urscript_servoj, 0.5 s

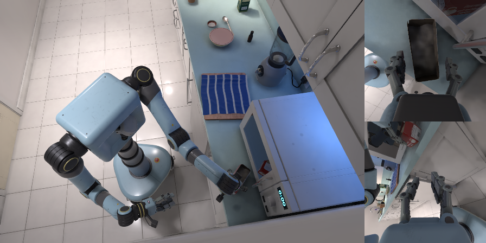R joints 3 9 123 -118 74 14, 453 -90 34, 48 80 -37, 29 -54 -79, 30. L joints 63 -18 51 -36 -106 84, 666 163 62, 16 41 -90, 98 -18 10, 90. Torso joints 419. Camera 592 -163 1147, -28 36 -89, 81 59 -2
servoj([0.0447, 0.1629, 2.1548, -2.0641, 1.2927, 0.2460]) # right
rq_move(181) # right
servoj([1.0994, -0.3096, 0.8965, -0.6354, -1.8484, 1.4628]) # left
rq_move(34) # left
set_torso([0.419])

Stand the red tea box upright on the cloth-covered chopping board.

servoj([0.0447, 0.1620, 2.1539, -2.0645, 1.2926, 0.2449]) # right
servoj([1.0600, -0.3009, 0.8734, -0.6308, -1.7911, 1.4872]) # left
rq_move(80) # left
